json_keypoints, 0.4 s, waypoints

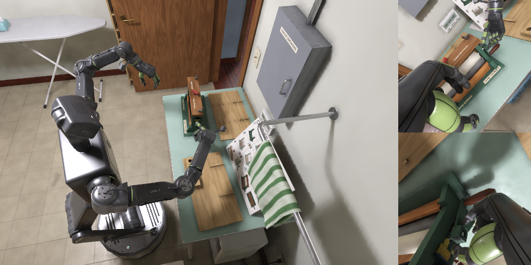R 589 100 111, 1 98 -18, 8 -18 -98, 22, tips 15 21 124, 15 73 125, 6 43 74, -10 40 66, -21 39 59. L 399 332 320, 0 -1 -100, -83 56 0, 44, tips 15 -17 124, 24 -77 126, 6 -77 125, -10 -40 66, -21 -39 60. Base. Camera 216 -642 1212, 27 52 -81, 91 -42 3
{"right": {"points": [587.9, -17.8, 132.6, 587.6, 104.0, 132.0, 590.9, 96.6, 90.8], "thumb": [14.6, 21.1, 124.2], "index": [15.3, 72.9, 125.4], "middle": [5.9, 43.3, 73.8], "ring": [-9.7, 40.3, 65.8], "little": [-21.5, 38.7, 59.4]}, "left": {"points": [398.8, 332.6, 440.1, 372.1, 349.9, 320.0, 425.2, 313.6, 320.2], "thumb": [14.7, -17.4, 124.5], "index": [23.7, -76.8, 125.7], "middle": [5.9, -76.5, 125.4], "ring": [-9.9, -39.9, 65.8], "little": [-21.0, -38.8, 59.7]}, "base": [0.0, 0.0, 0.000]}

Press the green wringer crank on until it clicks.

{"right": {"points": [587.6, -17.6, 133.2, 587.6, 103.8, 129.7, 591.3, 97.1, 93.5], "thumb": [15.6, 26.1, 124.2], "index": [15.3, 67.9, 125.4], "middle": [5.8, 43.5, 74.1], "ring": [-9.7, 40.4, 65.6], "little": [-21.3, 38.6, 59.5]}, "left": {"points": [398.7, 332.4, 440.2, 372.0, 349.8, 320.1, 425.1, 313.6, 320.3], "thumb": [14.7, -17.2, 124.5], "index": [23.5, -77.5, 125.3], "ring": [-10.0, -39.8, 65.7], "little": [-21.5, -38.9, 59.1]}}
